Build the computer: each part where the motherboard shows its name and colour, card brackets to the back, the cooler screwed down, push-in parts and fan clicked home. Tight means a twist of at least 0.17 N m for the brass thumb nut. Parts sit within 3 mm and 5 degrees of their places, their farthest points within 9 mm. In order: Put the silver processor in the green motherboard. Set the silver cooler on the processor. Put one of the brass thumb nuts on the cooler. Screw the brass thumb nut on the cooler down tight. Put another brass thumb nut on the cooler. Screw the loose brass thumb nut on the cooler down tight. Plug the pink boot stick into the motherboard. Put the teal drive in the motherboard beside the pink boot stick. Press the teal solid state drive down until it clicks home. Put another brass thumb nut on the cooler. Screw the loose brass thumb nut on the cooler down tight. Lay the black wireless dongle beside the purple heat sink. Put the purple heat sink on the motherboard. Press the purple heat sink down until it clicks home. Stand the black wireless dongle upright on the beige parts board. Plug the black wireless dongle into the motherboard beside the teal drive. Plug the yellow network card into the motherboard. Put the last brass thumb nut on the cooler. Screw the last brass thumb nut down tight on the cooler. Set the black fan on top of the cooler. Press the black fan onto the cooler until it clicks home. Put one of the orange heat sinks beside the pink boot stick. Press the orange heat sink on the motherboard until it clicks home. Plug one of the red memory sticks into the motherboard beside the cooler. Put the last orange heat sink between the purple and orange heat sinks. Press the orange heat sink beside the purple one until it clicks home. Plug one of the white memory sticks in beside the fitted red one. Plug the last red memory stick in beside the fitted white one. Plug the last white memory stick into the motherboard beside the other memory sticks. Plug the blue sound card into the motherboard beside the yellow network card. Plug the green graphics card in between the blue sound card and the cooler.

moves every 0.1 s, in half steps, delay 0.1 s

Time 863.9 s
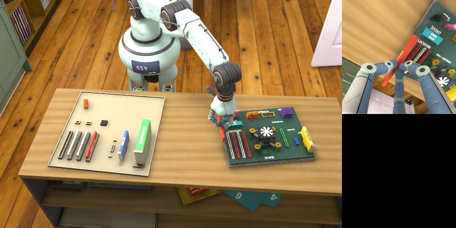C547 R540756473500600499600500508000t500488645i503504645m494505643e497683550

B500533500
B500534500
B500532500
B500530500
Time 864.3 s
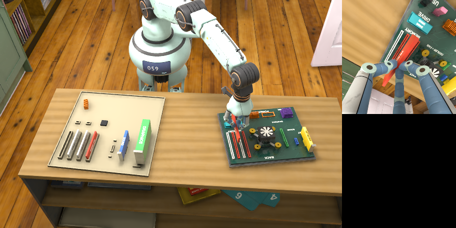C547 R554756472500600499600500508000t500488645i503504645m494505643e511683549

B500525500
B500520500
B500514500
hold
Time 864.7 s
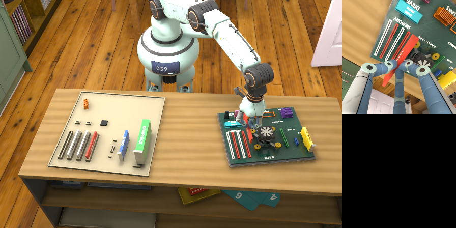C547 R565756471500600499600500508000t500488645i503504645m494505643e523683548

hold
hold
hold
hold
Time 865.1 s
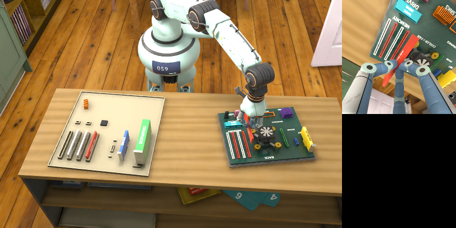C547 R565756471500600499600500508000t500488645i503504645m494505643e524683548

hold
hold
R500506500
R500516500
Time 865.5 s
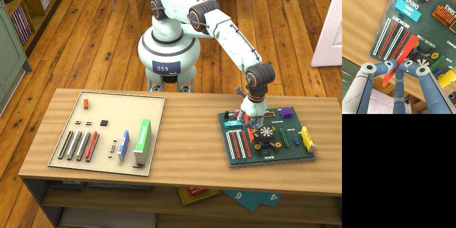C547 R565756471500600499600500508000t500488645i503504645m494505643e524683548

R501532498
R501544496
R500552496
R499550497
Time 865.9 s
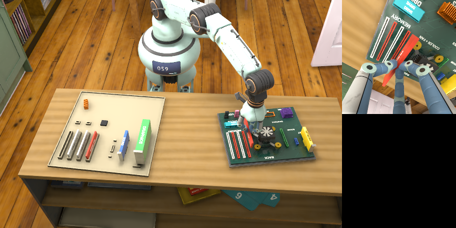C547 R566764470500600499600500508000t500488645i503504645m494505643e525686547

R501536498
R500522500
R500510500
hold
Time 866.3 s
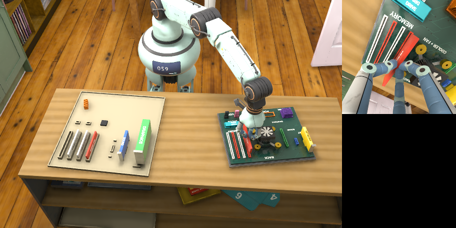C547 R565771470500600499600500508000t500488645i503504645m494505643e525690546

hold
R500508500501500498500
R499516502
R499520502501498498500
R500518500500498496500
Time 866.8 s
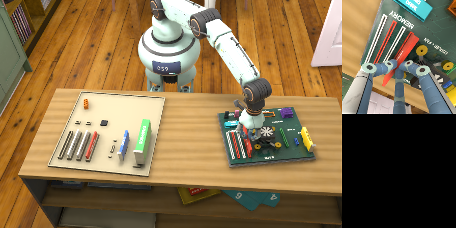C547 R565773470501600499600499508000t500488645i503504645m494505643e525690545

R500516500
R500514500501498498500
R498520499
R498528499
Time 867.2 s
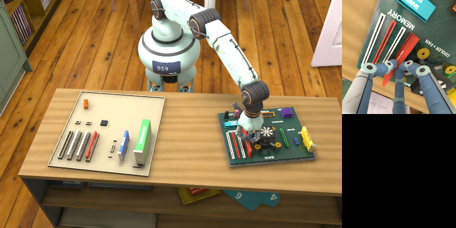C547 R566776470503600499599497510000t500488645i503504645m495505643e524691545

R498536499m539476451
R498542499
R500544500
R500550500
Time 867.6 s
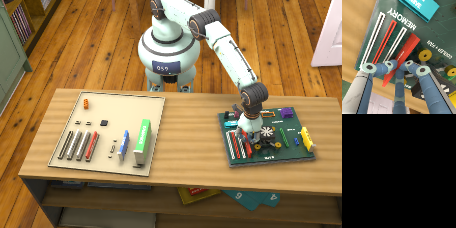C547 R565778470504600498599496510000t500489644i503505645m495505643e524692545

Ri461474445
R500546500t500537469
R500536500
R500524500
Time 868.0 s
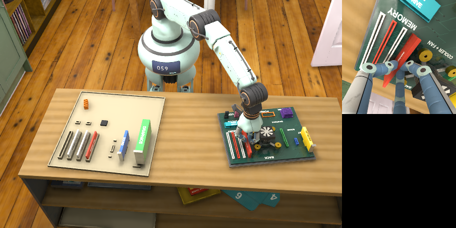C547 R565778470504600498599496510000t500490643i503506645m495506643e524692544

R500512500
R500502500
R500500500
hold
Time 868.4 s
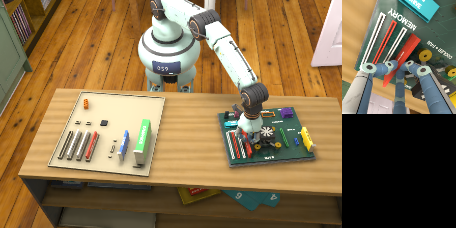C547 R565778470503600499599497510000t500490644i503506645m495506643e524692545

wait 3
R500502500
hold
hold
R502500501t500521487i474483477m524484480
R504498500t500499500i499500500m501500500
R504492500t500498500i501501500m499501500
R502484501t500500499
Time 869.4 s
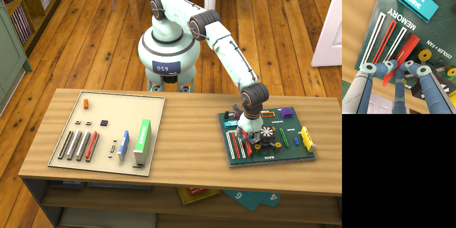C547 R566778470503600500599497510002t500488645i504506646m494506644e525692545

R500476500
R495472502
R477476510t500501500i504502499m499500500
R454480518t500500501i505501500m497500501
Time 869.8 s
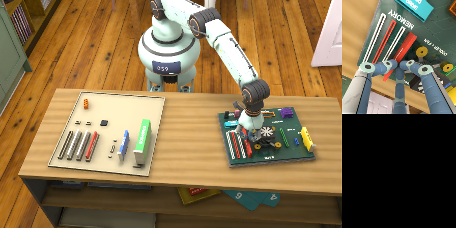C547 R566773471503600499599497510005t500488644i506507646m493507644e524689545

R427486527t500498502i505501500m496500502
R410494533i504500501m496501502
R400498536t500498502m497501502
R399500538501498503500
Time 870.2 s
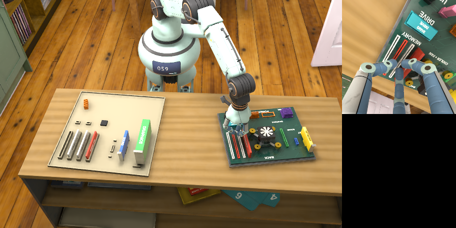C547 R551770476503600499599497510010t500487646i511508646m489507646e516673549

R398502539
R399502538m499500500
R397500537
R397500537500498500500
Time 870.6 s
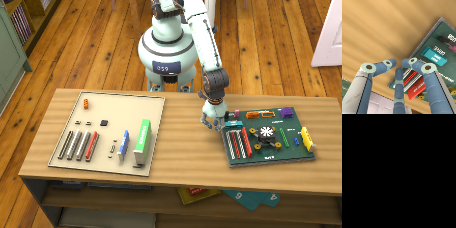C547 R529771484503600499599497511013t500485647i512508646m488508647e505660553

R397500537
R397500539
R397500537501500503500
R400502536501498503500
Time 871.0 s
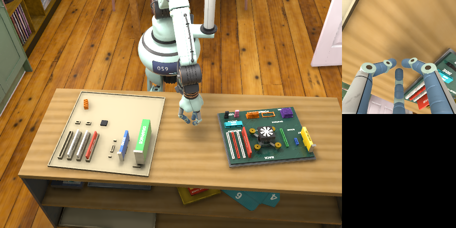C547 R507771492503600499599497512013t500485647i512508646m487508646e493651558

R400502536
R399500538
R399500538
R399500538
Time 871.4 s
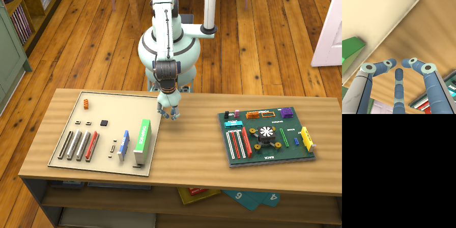C547 R484771500502600499599498513013t500485647i512508646m487508646e483646562

R400500536501498503500
R397502537
R397502537
R400500536
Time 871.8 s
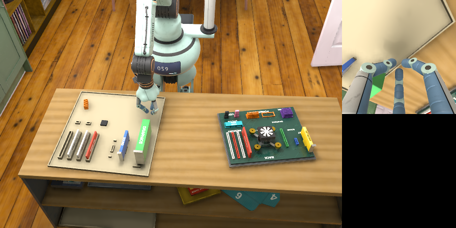C547 R462771509502600499599498514013t500485647i512508646m487508646e472644566

R400500536499498502500
R397502537
R397502537
R397502537
